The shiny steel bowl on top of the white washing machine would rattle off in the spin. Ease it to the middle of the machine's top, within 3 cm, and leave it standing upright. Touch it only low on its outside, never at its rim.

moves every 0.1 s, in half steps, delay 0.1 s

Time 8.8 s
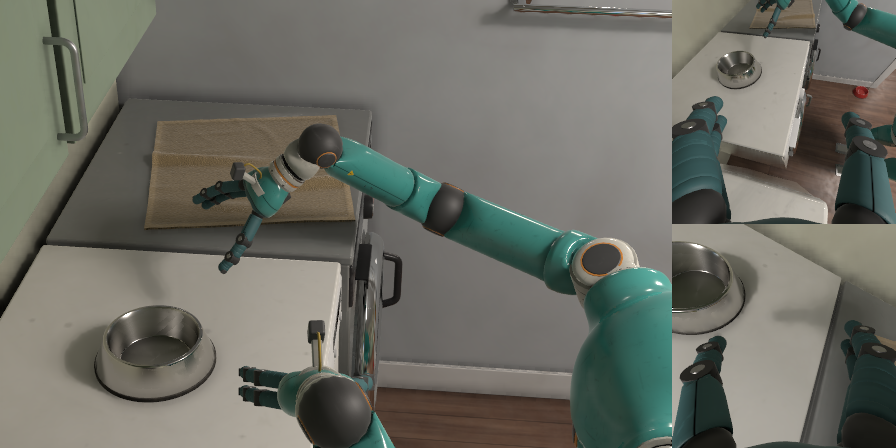C534 R453746616427568495469473591126t500425645i512574647m488574647e551750642 L495717489486555583599508512126t500575645i512426647m488426647e544742415

hold
hold
hold
hold
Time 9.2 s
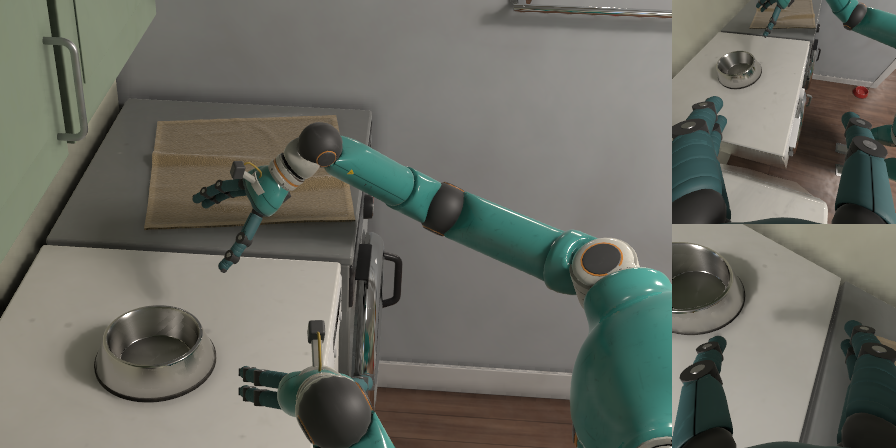C534 R453746616427568495469473591126t500425645i512574647m488574647e551750642 L495717489486555583599508512126t500575645i512426647m488426647e544742415

hold
hold
hold
hold
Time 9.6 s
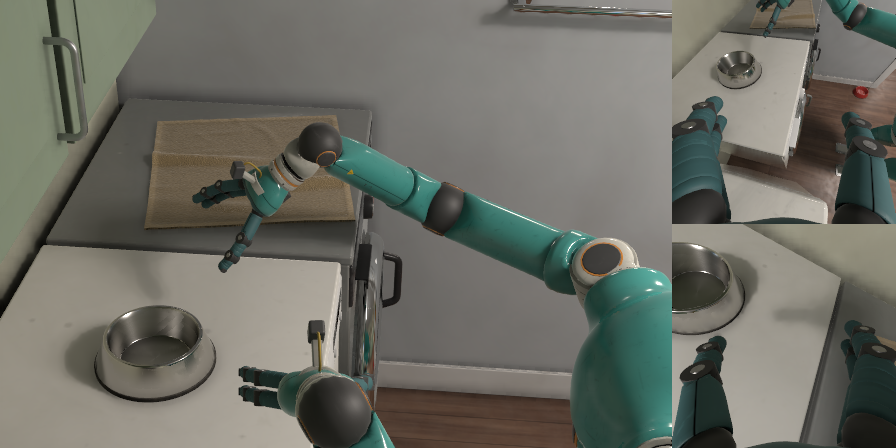C534 R453746616427568495469473591126t500425645i512574647m488574647e551750642 L495717489486555583599508512126t500575645i512426647m488426647e544742415

done
